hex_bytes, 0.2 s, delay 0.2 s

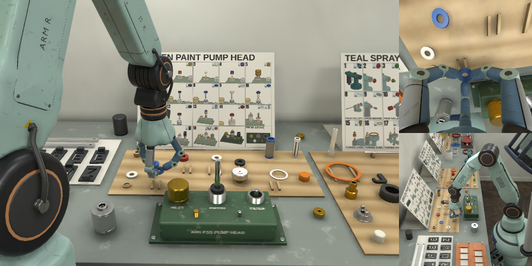R -103 453 691, 0 100 1, 76 0 -66, 23, tips 0 -22 133, 17 10 133, -15 8 133. Base. Camera 501, 0 45 89, 100 0 0

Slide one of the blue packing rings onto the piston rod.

81C9BA688800800800F17800800800800800800800800800800800800
